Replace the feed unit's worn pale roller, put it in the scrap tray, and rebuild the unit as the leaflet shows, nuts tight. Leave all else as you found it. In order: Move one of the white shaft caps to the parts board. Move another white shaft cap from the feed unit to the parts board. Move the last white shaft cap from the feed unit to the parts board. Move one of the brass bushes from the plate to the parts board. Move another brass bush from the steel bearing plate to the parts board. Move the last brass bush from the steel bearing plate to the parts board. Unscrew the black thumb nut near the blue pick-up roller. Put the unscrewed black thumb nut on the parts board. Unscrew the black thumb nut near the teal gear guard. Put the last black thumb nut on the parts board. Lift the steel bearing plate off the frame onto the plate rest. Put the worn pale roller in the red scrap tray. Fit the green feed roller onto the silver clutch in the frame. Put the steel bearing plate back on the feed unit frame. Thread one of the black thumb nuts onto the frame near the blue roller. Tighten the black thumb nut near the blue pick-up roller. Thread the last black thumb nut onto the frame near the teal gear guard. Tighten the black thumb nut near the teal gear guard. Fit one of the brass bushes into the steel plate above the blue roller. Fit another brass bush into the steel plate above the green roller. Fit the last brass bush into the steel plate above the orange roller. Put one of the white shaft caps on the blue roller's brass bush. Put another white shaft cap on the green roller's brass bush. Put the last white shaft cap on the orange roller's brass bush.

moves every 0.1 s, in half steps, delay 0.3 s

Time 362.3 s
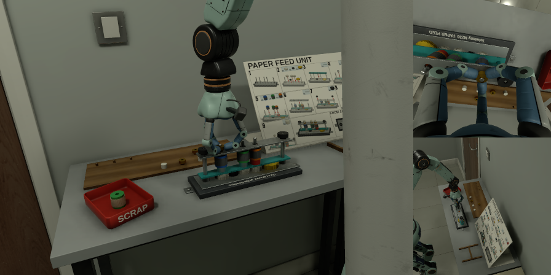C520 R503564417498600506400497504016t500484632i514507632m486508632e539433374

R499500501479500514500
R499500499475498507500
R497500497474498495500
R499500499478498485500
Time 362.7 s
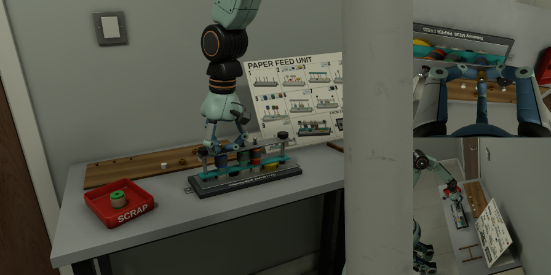C520 R502564417490599507401490503016t500483632i514507632m486508632e541431374

R500502497485498478500
R500502497493498475500
R501500499505498474500
R503500500515498475500
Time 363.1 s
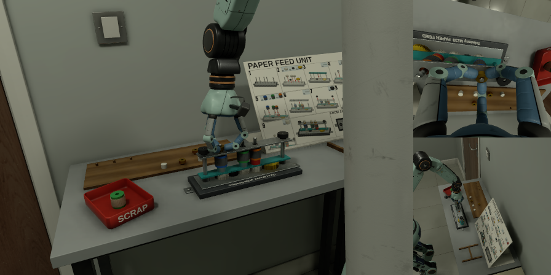C520 R502564417492599490400493504016t500484632i514507632m486508632e540435379

R503500500522500485500
R501500501527500495500
R501500501526498505500
R499500501522498515500
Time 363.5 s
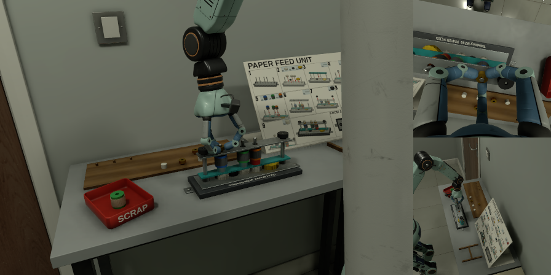C520 R503564417511599493401511503016t500484632i514507632m487508632e535437379

R499500501514498524500
R499500501505498524500
R500500503493500513500
R500500503483500501500
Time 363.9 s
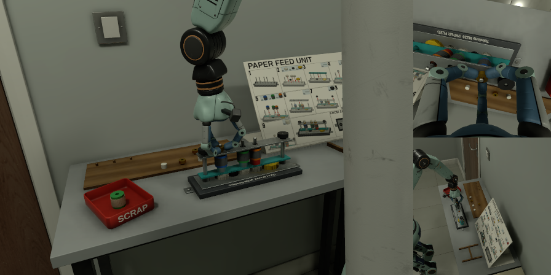C520 R503564418507599511400507504016t500484632i514507632m487508632e536433374

R499500501483500495500
R500500500486500495500
R500500500491500497500
hold
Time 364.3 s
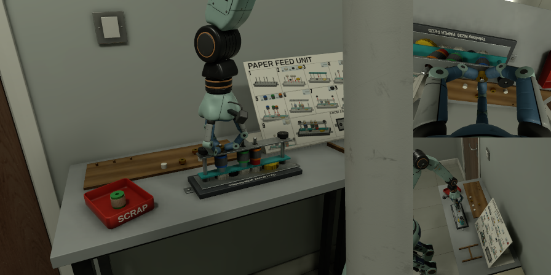C520 R503564418498600507400497504016t500484632i514507632m487508632e539433374

Rt500504498i494497496m505496496
hold
hold
R500502500
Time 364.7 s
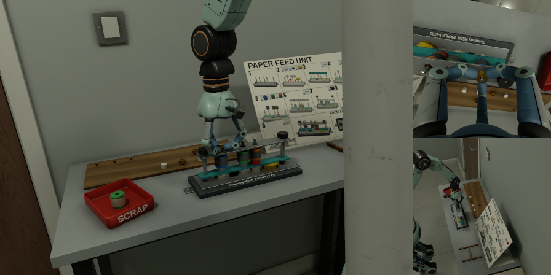C520 R503564417500600500400500504016t500484632i514507632m487508632e538434376

R500504500
R500506500
hold
R500500500
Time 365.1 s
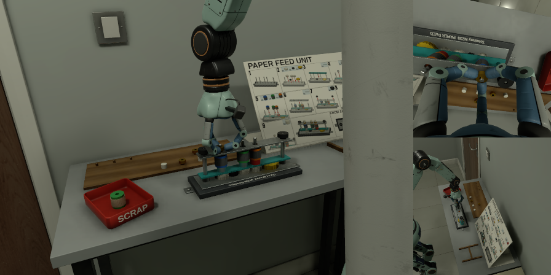C520 R503564417500600500400500504016t500484632i514507632m486507632e538434376

hold
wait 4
R500500500500498500500t500502499i496498498m503497498
R500500500500496500500t500501500i499499500m501499500
R500500500500494500500t500498500i501501500m499501500
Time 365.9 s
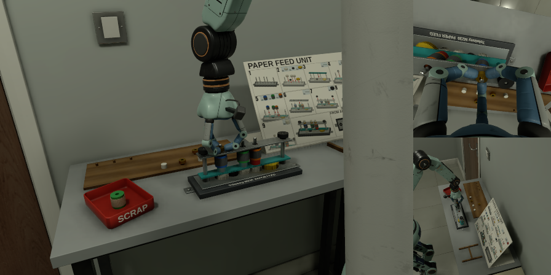C520 R503565417500600500400500504015t500484632i514507631m486507632e538434376

R500498500t500496500i503502500m497502500
R500498500499496501500t500494500i505503500m495503500
R500494500499494501500t500495500i506504500m495503500
R500476500500496500500i504503500
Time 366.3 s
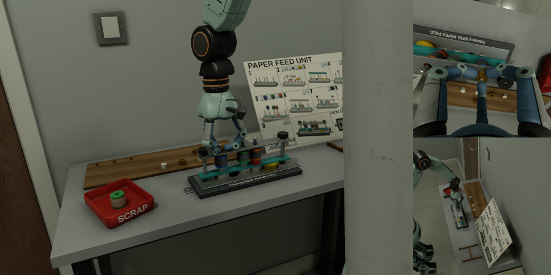C520 R503565417500600500400500500018t500482632i515508632m485508632e538434376

R499458501
R493448507500506500500
R485448516500512500500
R469474534500512500500
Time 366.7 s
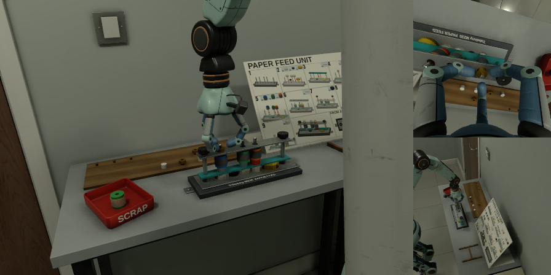C520 R503561417500600500400500498030t500477632i520511632m480511632e539433375

R455508548499512499500
R442532563499516499500
R433540572500516500500
R432546573501516501500
